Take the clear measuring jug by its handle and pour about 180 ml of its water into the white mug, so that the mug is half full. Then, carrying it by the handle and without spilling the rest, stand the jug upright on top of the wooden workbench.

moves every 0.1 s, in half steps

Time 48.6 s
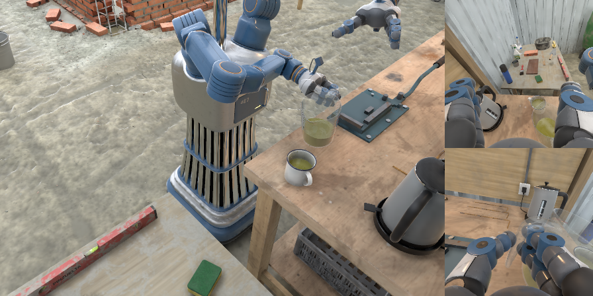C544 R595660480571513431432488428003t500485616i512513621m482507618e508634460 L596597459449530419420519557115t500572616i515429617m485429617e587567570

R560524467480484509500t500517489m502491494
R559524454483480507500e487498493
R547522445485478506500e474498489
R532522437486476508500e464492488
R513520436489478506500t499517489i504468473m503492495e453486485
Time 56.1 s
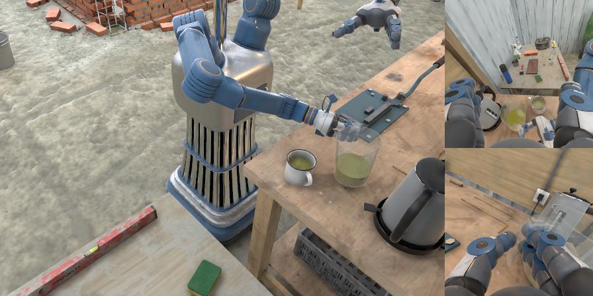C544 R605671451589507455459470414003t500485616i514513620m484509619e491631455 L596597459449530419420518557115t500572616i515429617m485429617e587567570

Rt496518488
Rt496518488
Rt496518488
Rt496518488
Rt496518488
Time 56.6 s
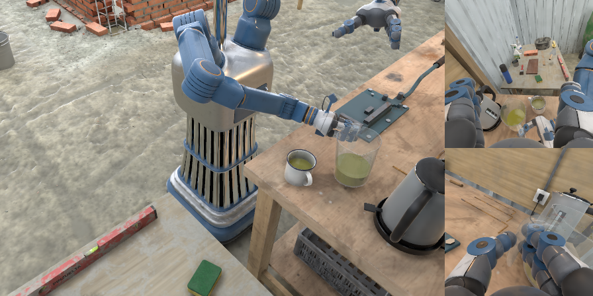C544 R605671451589507455459470414003t500485616i514513620m484509619e491631455 L596597459449530419420518557115t500572616i515429617m485429617e587567570

Rt496518488
Rt496518488
Rt496518487
Rt496518487
R498500501496498502500t496518487
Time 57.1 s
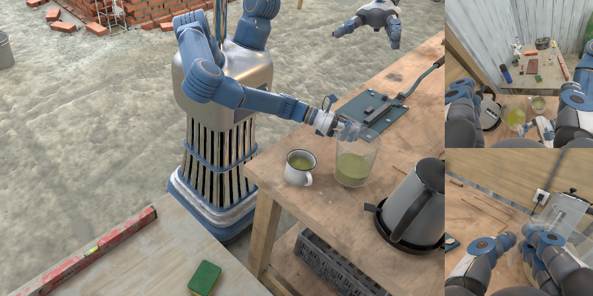C544 R605671451589507455459470414003t500485616i514513620m484509619e491631455 L596597459449530419420518557115t500572616i515429617m485429617e587567570

R502502499498498505500t496518488
R504506495502500508500t496518488
R506510494504500511500t496518488
R504514495504500511500t496518487
R504514495504500511500t496518487
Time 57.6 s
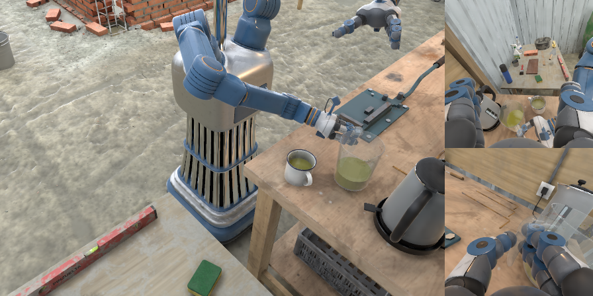C544 R607674450589516457462471412003t500485616i514513620m484509619e493628456 L596597459449530419420518557115t500572616i515429617m485429617e587567570

R504512498502500508500t496518487
R502510499502500504500t496518488
R498508501504500500500t496518488m502493496
R498504501508500498500t496517488
R498500501508500498500t496517488
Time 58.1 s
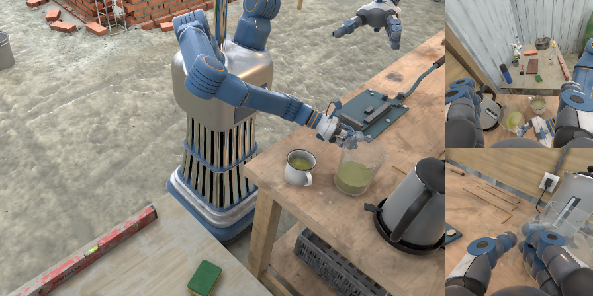C544 R607677450588521458463476410003t500486615i515513620m484510620e493628456 L596597459449530419420518557115t500572616i515429617m485429617e587567570

R499498503508500498500t496517488
R499498503510500497500t496517488
R498500501511500496500t496517488 L498500501
R497502499510500497500t496517488m501491495
R499500498508500498500t496517488i505471475
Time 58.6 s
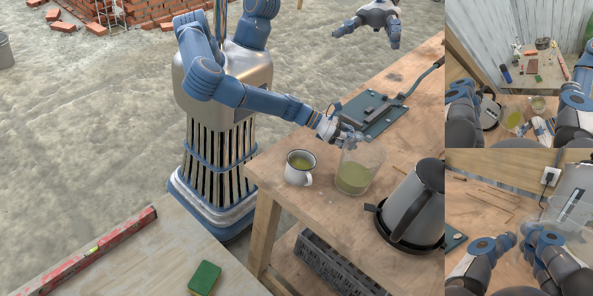C544 R607678450589523460462487408003t500486615i516511620m485511620e492630456 L596597459449530419420518557115t500572616i515429617m485429617e587567570

R500498500505500497500t496517488m500489494
Rt496517488
Rt496517488
R498500501498500501500t496517488
Rt496517488
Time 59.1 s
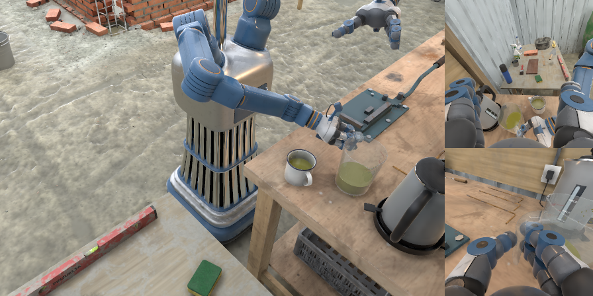C544 R607678450589524461462490408002t500486615i517510619m486512620e491630455 L596597459449530419420518557115t500572616i515429617m485429617e587567570

Rt497517488
Rt497517488
Rt497517488
Rt497517488
Rt497517488m499488493
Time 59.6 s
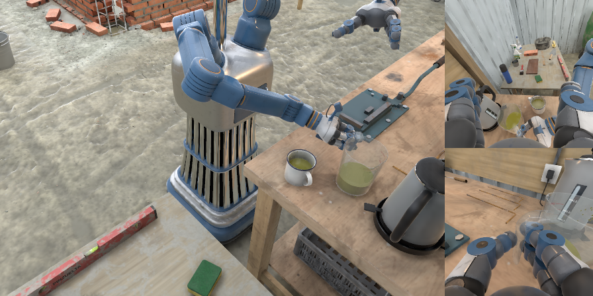C544 R607678450589524461462490408002t500486615i517510619m486512620e491630455 L596597459449530419420518557115t500572616i515429617m485429617e587567570

R500498500502500499500t498515490i502477482m499489494
R501498502t499507496i502487492m500495498
Rt500499500i500500499m500500499
Ri500502498m500502498
Rt500498500i500504499m500504499
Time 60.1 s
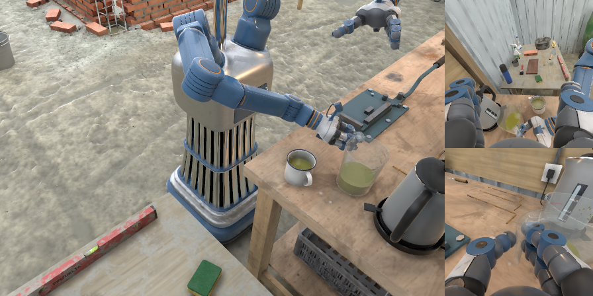C544 R607678450589524462462491408006t500485616i517512620m486514620e491630455 L596597459449530419420518557115t500572616i515429617m485429617e587567570

R498500501t500498500i500502498m500503498
R498500501t500496500i500503498m500505499
Rt500492500i499508499m499507499
Rt500493500i499508499m499505499
Rt500497500i499506500
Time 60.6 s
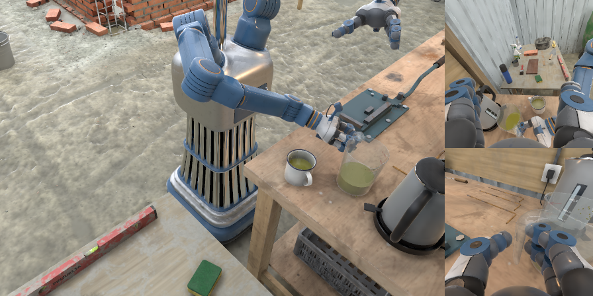C544 R607678450589524461462491408019t500478616i516519617m485520618e491630455 L596597459449530419420518557115t500572616i515429617m485429617e587567570

Ri499503500
hold
hold
R499500503
hold
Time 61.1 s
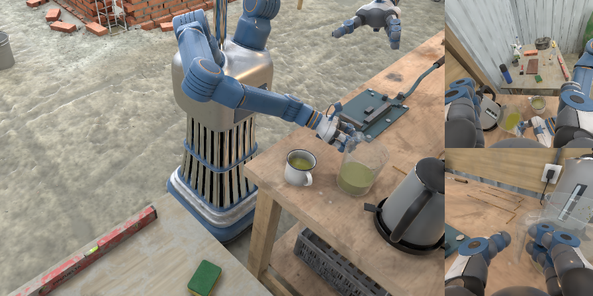C544 R607678450589524461462491408021t500477616i515521617m485521617e491630455 L596597459449530419420518557115t500572616i515429617m485429617e587567570

R494498506
R484498509
R469496515
R456494519
R448482522
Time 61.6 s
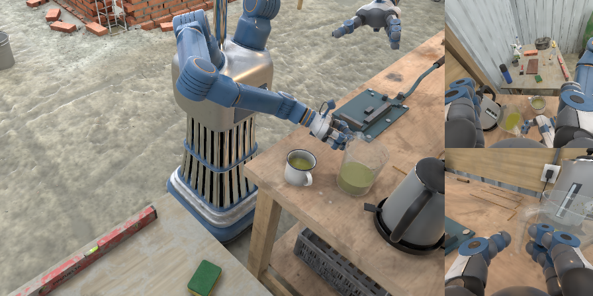C544 R601677453589524461462491408021t500477616i515522617m485521618e487629455 L596597459449530419420518557115t500572616i515429617m485429617e587567570

R444470523
R445456525
R449448523
R454450520
R461456517
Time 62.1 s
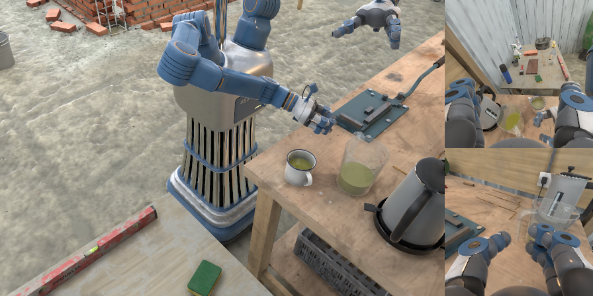C544 R587666459589524461462491408021t500477616i515522617m485521618e475617456 L596597459449530419420518557115t500572616i515429617m485429617e587567570

R471464514
R480476509
R489486506
hold
hold
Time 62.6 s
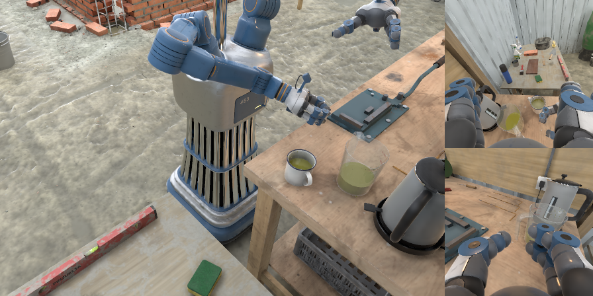C544 R582660461589524461462491408021t500477616i515522617m485521617e470610458 L596597459449530419420518557115t500572616i515429617m485429617e587567570

hold
hold
hold
R500500500
hold
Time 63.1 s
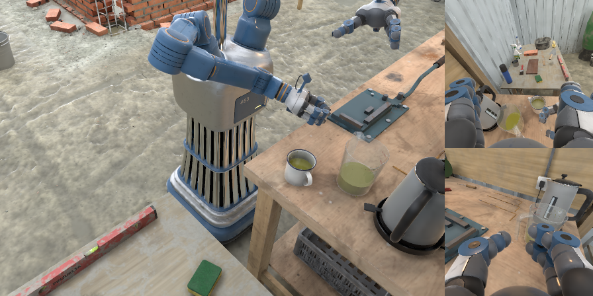C544 R582661461589524461462491408021t500477616i515522617m485521618e470610458 L596597459449530419420518557115t500572616i515429617m485429617e587567570

hold
hold
hold
hold
hold
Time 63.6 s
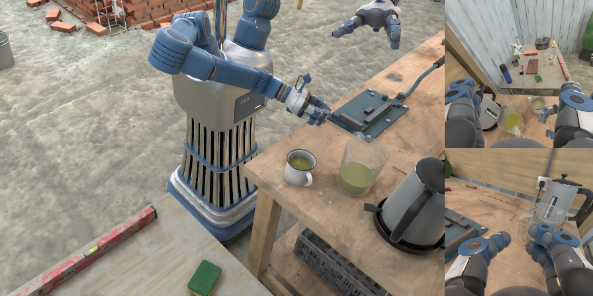C544 R582661461589524461462491408021t500477616i515522617m485521617e470610458 L596597459449530419420518557115t500572616i515429617m485429617e587567570

hold
hold
hold
hold
hold
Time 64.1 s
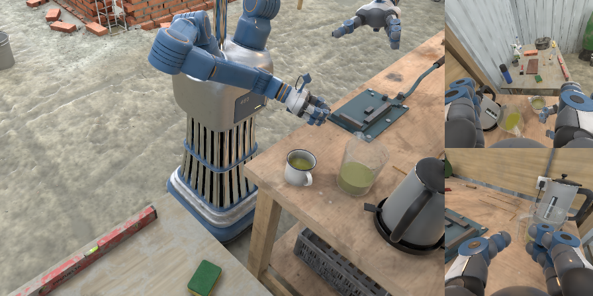C544 R582661461589524461462491408021t500477616i515522617m485521617e470610458 L596597459449530419420518557115t500572616i515429617m485429617e587567570

hold
hold
hold
hold
hold
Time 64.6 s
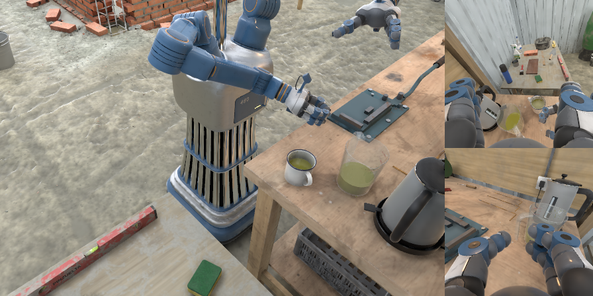C544 R582661461589524461462491408021t500477616i515522617m485521618e470610458 L596597459449530419420518557115t500572616i515429617m485429617e587567570

hold
hold
hold
hold
hold
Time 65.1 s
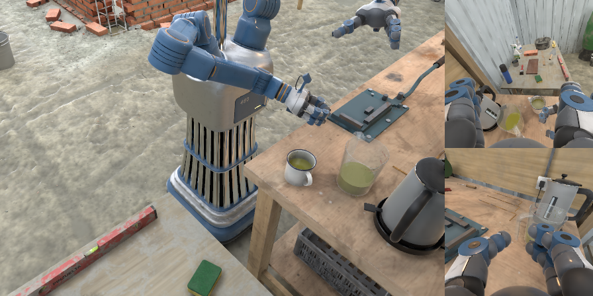C544 R582661461589524461462491408021t500477616i515522617m485521618e470610458 L596597459449530419420518557115t500572616i515429617m485429617e587567570

hold
hold
hold
hold
hold
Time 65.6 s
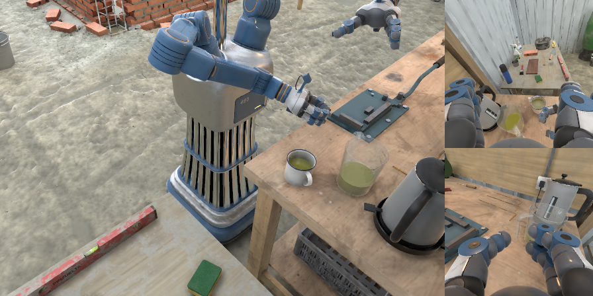C544 R582661461589524461462491408021t500477616i515522617m485521617e470610458 L596597459449530419420518557115t500572616i515429617m485429617e587567570

hold
hold
hold
hold
hold
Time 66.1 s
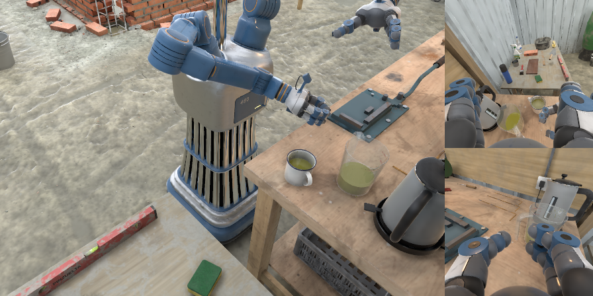C544 R582661461589524461462491408021t500477616i515522617m485521617e470610458 L596597459449530419420518557115t500572616i515429617m485429617e587567570

hold
hold
hold
hold
hold
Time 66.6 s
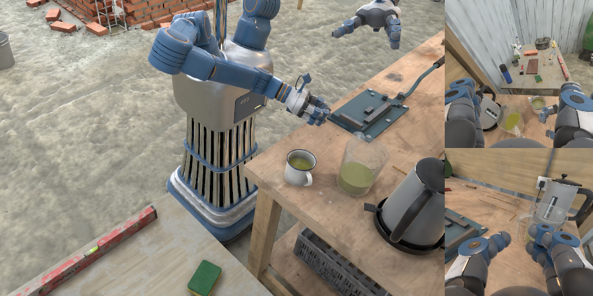C544 R582661461589524461462491408021t500477616i515522617m485521617e470610458 L596597459449530419420518557115t500572616i515429617m485429617e587567570

hold
hold
hold
hold
hold
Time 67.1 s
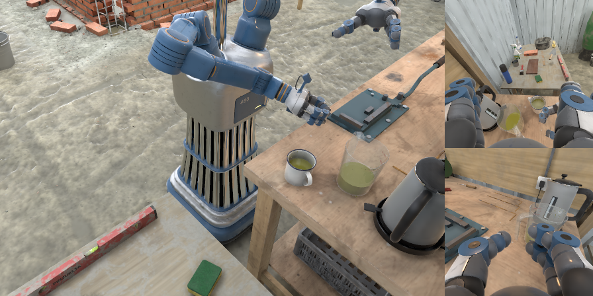C544 R582661461589524461462491408021t500477616i515522617m485521618e470610458 L596597459449530419420518557115t500572616i515429617m485429617e587567570

hold
hold
hold
hold
hold
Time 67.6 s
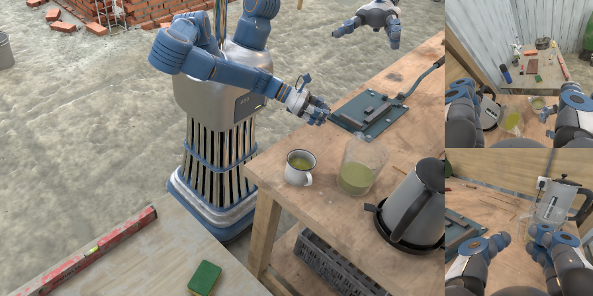C544 R582661461589524461462491408021t500477616i515522617m485521617e470610458 L596597459449530419420518557115t500572616i515429617m485429617e587567570

hold
hold
hold
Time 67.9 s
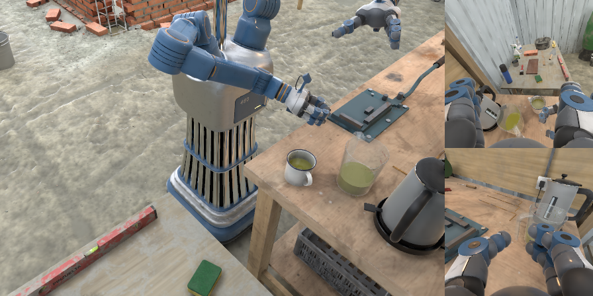C544 R582661461589524461462491408021t500477616i515522617m485521618e470610458 L596597459449530419420518557115t500572616i515429617m485429617e587567570

hold
hold
hold
hold
hold
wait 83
done
